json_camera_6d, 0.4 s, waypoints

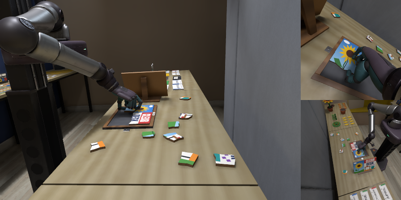R -94 51 967, 9 90 43, 99 -4 -12, 27, tips 17 19 107, 17 75 108, 6 45 63, -11 43 56, -22 42 51. Base. Camera 319, -7 -96 -27
{"arm": {"position": [-0.094, 0.051, 0.967], "rotation": [0.091, -0.436, 0.895, 0.992, -0.039, -0.119], "gripper": 0.027, "thumb": [0.017, 0.019, 0.107], "index": [0.017, 0.075, 0.108], "middle": [0.006, 0.045, 0.063], "ring": [-0.011, 0.043, 0.056], "little": [-0.022, 0.042, 0.051]}, "base": [0.000, 0.000, 0.000]}

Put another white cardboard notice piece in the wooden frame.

{"arm": {"position": [-0.091, 0.051, 0.968], "rotation": [0.093, -0.436, 0.895, 0.992, -0.038, -0.122], "gripper": 0.029, "thumb": [0.016, 0.016, 0.108], "index": [0.017, 0.078, 0.108], "middle": [0.006, 0.045, 0.063], "ring": [-0.011, 0.043, 0.056], "little": [-0.021, 0.041, 0.052]}, "base": [0.000, 0.000, 0.000]}
